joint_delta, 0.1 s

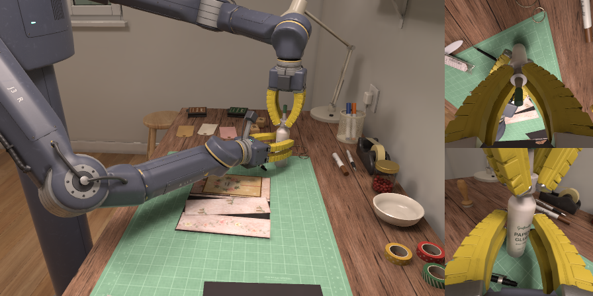R joints 31 14 -59 79 -31 -10 -110, 683 89 70, 73 67 -14, 67 -74 0, 35. L joints 74 18 -85 72 -137 104 94, 681 87 135, -1 0 -100, 95 -30 -1, 10. Camera 593 -804 476, -9 90 -43, 100 9 -1

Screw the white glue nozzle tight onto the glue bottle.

R500500500499499501499494 L501500491496514484435498
